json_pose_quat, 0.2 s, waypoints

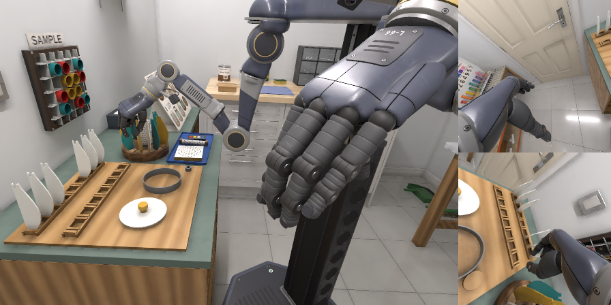R 458 -381 157, 12 -27 -96, 97 23 6, 6, tips 15 31 125, 15 62 125, 6 43 74, -10 40 66, -22 39 59. L 361 312 358, 0 0 -100, -100 0 0, 96, tips 15 12 123, 21 -106 124, 4 -106 125, -13 -107 122, -28 -104 102. Base. Camera 537 449 485, -43 -79 -44, -89 46 5
{"right": {"position": [0.458, -0.381, 0.157], "rotation": [0.131, 0.618, 0.772, -0.067], "gripper": 0.006, "thumb": [0.015, 0.031, 0.125], "index": [0.015, 0.062, 0.125], "middle": [0.006, 0.043, 0.074], "ring": [-0.010, 0.040, 0.066], "little": [-0.022, 0.039, 0.059]}, "left": {"position": [0.361, 0.312, 0.358], "rotation": [0.001, 0.707, -0.707, 0.000], "gripper": 0.096, "thumb": [0.015, 0.012, 0.123], "index": [0.021, -0.106, 0.124], "middle": [0.004, -0.106, 0.125], "ring": [-0.013, -0.107, 0.122], "little": [-0.028, -0.104, 0.102]}, "base": [0.000, 0.000, 0.000]}

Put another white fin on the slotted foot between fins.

{"right": {"position": [0.499, -0.347, 0.154], "rotation": [0.133, 0.552, 0.821, -0.060], "thumb": [0.015, 0.032, 0.125], "middle": [0.006, 0.044, 0.074], "ring": [-0.010, 0.040, 0.065], "little": [-0.022, 0.040, 0.059]}}
